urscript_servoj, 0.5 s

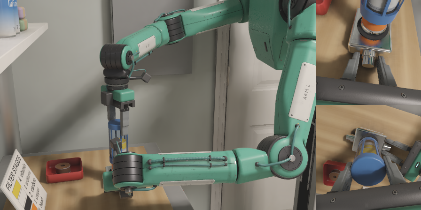R joints 76 -16 -92 52 -102 83 -150, 597 217 1032, 1 0 -100, -62 78 -1, 56. L joints 14 21 1 76 72 -85 95, 583 283 877, 16 -76 -62, -98 -22 1, 33. Torso joints 822. Camera 470 1197 1387, 1 -96 -28, -100 -1 -1
servoj([1.3319, -0.2798, -1.6106, 0.9029, -1.7834, 1.4433, -2.6118]) # right
rq_move(125) # right
servoj([0.2374, 0.3735, 0.0122, 1.3237, 1.2506, -1.4873, 1.6574]) # left
rq_move(178) # left
set_torso([0.822])

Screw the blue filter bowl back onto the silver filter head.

servoj([1.2968, -0.2928, -1.6351, 0.8649, -1.7993, 1.4054, -2.6278]) # right
rq_move(148) # right
servoj([0.2379, 0.3735, 0.0123, 1.3247, 1.2511, -1.4887, 1.6595]) # left
rq_move(255) # left
